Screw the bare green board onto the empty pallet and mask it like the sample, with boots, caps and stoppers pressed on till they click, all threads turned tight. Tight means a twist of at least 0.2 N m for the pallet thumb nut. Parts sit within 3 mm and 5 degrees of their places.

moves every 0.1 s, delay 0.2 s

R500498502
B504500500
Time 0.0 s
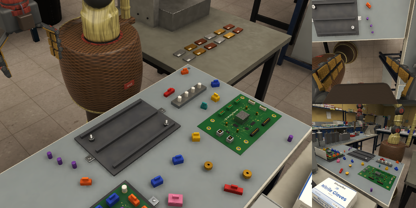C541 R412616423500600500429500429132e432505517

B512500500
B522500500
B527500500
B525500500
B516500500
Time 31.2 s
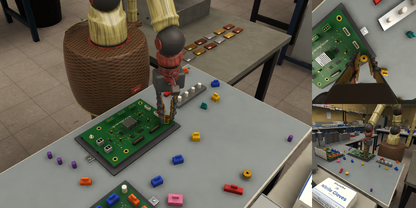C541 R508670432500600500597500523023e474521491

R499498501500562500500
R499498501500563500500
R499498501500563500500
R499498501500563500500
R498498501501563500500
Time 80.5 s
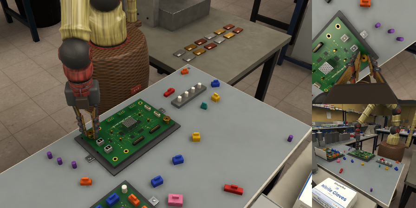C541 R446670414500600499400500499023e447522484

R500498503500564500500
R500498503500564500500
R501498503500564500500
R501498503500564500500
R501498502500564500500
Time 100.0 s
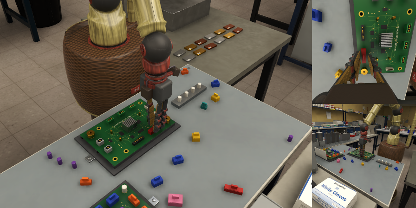C541 R498668423500600500429500571024e470523487

R536483541500510500500
R542492547500511500500
R543496549501512500500
R543499549501512499500
R543499549501512499500
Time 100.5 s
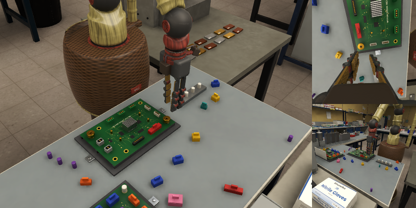C541 R515660441499600499441501580034e473516501

R542499549501512499500
R542499549501512499500
R543499549501512499500
R543499549501513499500
R543501548501513499500
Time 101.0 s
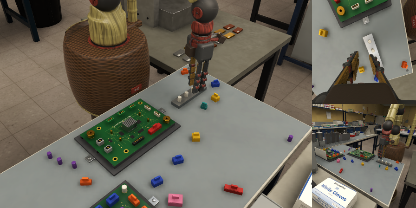C541 R536660466499600499459501591034e480515511

R541504547501512499500
R535510541501510499500
R528514532501508499500
R517516520
R510513510501502499500
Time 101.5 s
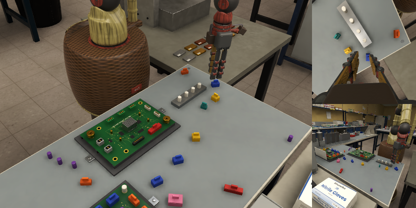C541 R557663489499600499478501598034e491517519

R502508504
hold
R498499500500500499500
hold
hold
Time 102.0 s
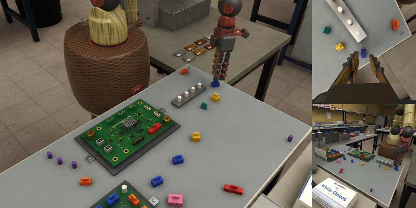C541 R561668493500600500481500598034e496520520

hold
hold
R498498499
hold
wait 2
R499504500
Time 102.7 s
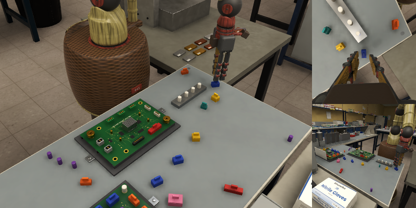C541 R561668493500600500481500598034e496520520

R499509500
R498516500
R499517500500500500473
R498516500
R499510500500500499466
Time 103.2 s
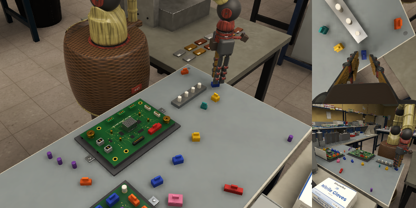C541 R560673493500600500481500598034e499522519

R498505500
R498501500
hold
hold
hold
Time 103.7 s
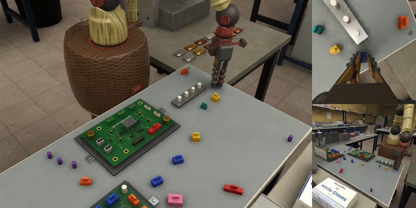C541 R561677493500600500481500598018e501525517

hold
hold
R499497500
R499490500
R498481500
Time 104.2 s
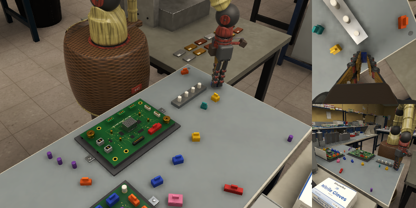C541 R561677493500600500481500598017e501525517

R492469497500499500500
R484461493500497500500
R472461486500495500500
R460469480500492501500
R448483473500490501500
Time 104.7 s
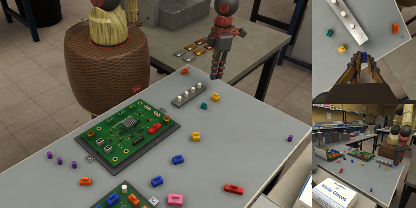C541 R558667491501600500479500598017e494519520

R441492469500488501500
R438498469500487501500
R437499469499487501500
R437500469499487501500
R437500469499487501500
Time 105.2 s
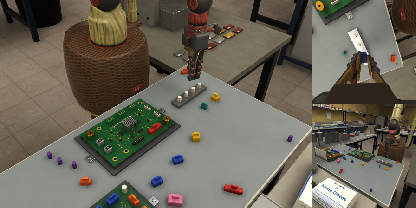C541 R530658477501600501460500592017e476512519

R438499468499487501500
R438499468499487502500
R438501468499487502500
R439504470499488502500
R446509474499490501500
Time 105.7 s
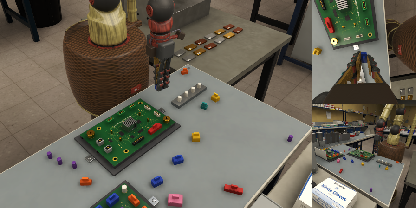C541 R499659461501600500441501580017e463510517

R456514479499491501500
R471517486
R484515492500497502500
R494509497
hold
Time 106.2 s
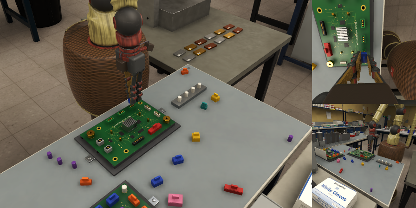C541 R478665449501600500430501571017e457512509

R500499502499500500500
hold
hold
hold
R500501500
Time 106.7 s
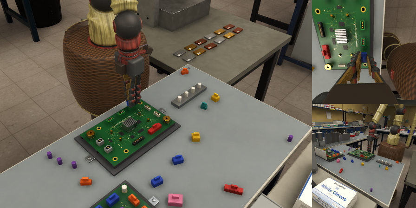C541 R477667449500600500429500571017e458513507

R500503501
R499504502
R499504501
R499504501
R500505501
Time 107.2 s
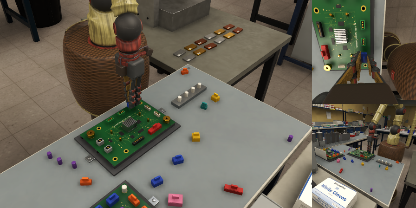C541 R477668449500600500429500571017e458513506

R499507501
R499505501
R499503501
R499503501
R499504501
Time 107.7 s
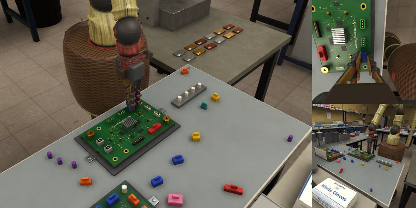C541 R477671449500600500429500571017e459515504

R499506501
R499508501
R499510501
R499511501
R499512501
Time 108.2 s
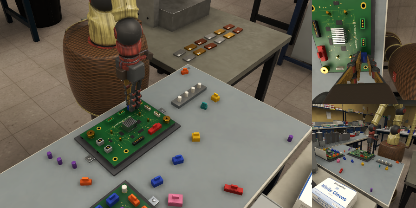C541 R477672449500600500429500571017e459515503

hold
hold
R499506501
R499501501500500500510
R499499501
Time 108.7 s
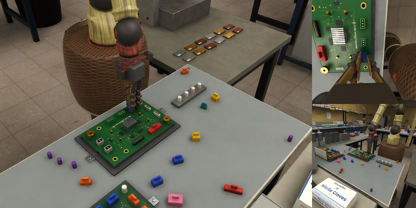C541 R477672449500600500429500571017e460516502

hold
hold
hold
hold
R499497501
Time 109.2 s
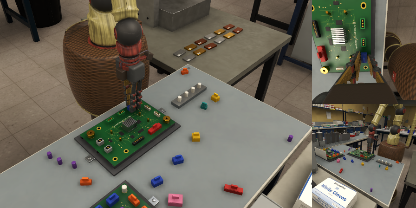C541 R477672449500600500429500571026e459515503

R499491502
R501484504500500500503
R509477512500502500500
R517474522500504500500
R528478535500507500500
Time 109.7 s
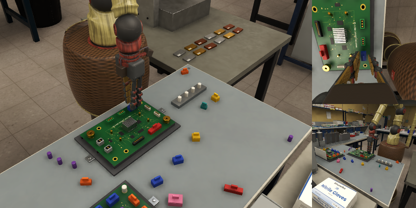C541 R478668450500600500429500571027e459514506

R536485545500509500500
R541492551501510500500
R542496552501510499500
R542499553501511499500
R541500553501511499500
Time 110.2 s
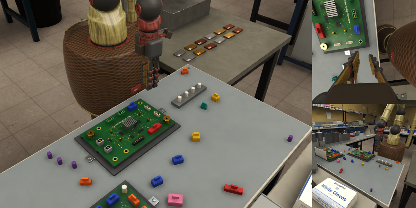C541 R494660470499600499440500580030e459508522

R541500553501511499500
R542500553501511498500
R542501553502511498500
R540503551502510498500
R535509544502509499500
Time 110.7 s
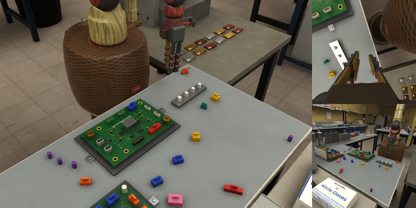C541 R516661496499600498456501590030e462508530

R528514536501507499500
R518516523
R509514513502502498500
R502509505
hold
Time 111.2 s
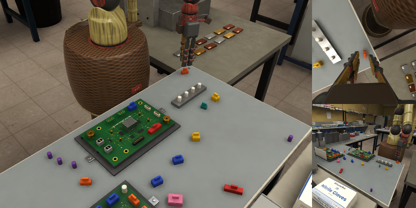C541 R530666514499600498466501594030e473511532

hold
hold
hold
R500504500500498500500
R500509499500497500500
R499516499500497500500
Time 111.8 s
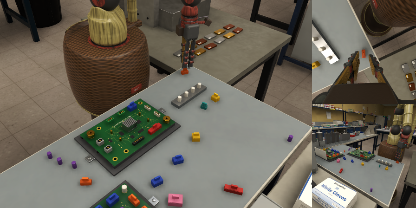C541 R531668515500600500467500594030e476512532

R499518499500498500477
R498517500
R499511500500500499470
R498506501
hold
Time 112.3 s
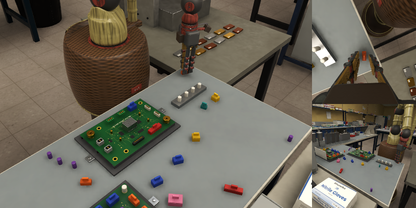C541 R531676515500600500463500593030e483515530

R498498500
hold
hold
hold
hold
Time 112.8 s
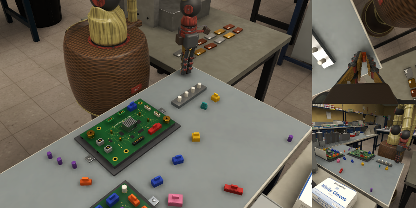C541 R531678515500600500464500593014e484516529

R499498500
R499491500
R498483499
R496470496500497500500
R492463490500493501500
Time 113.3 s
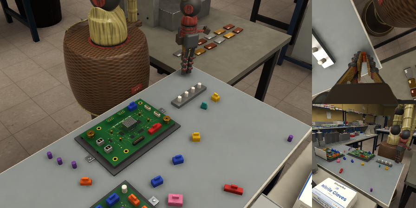C541 R531677515500600500464500593013e483516529

R487462479500484500500
R480469469500475501500
R475481460500466501500
R472491454499460501500
R470498452499456500500
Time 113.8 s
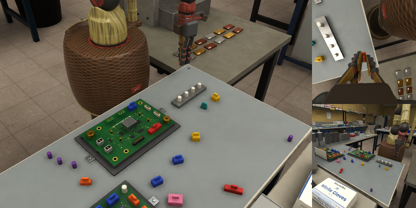C541 R526661508501600501445500584013e468509531

R469499451499456500500
R468499451498456501500
R468499451498456501500
R469499452499455501500
R469499451499456501500
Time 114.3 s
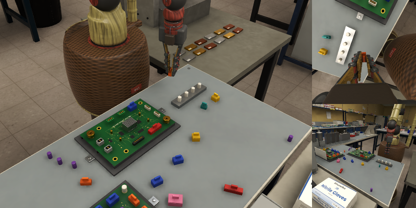C541 R512659484501600501403501526013e463508526

R470501451499456500500
R470504452498457500500
R473511459498463501500
R479516468499471501500
R487518479499483501500
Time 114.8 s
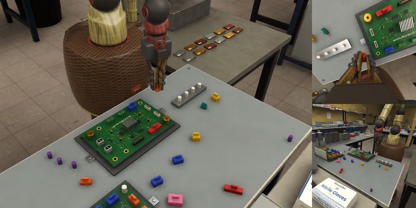C541 R498660459501600501412502452013e462510515

R492515489499492500500
R496509497
R498502500499499500500
hold
hold
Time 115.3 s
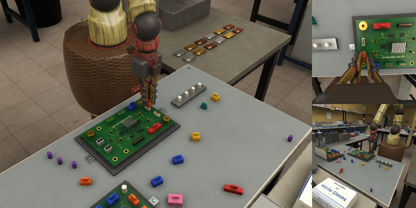C541 R491668449500600500429501430013e464514505

hold
hold
hold
R500499501
hold
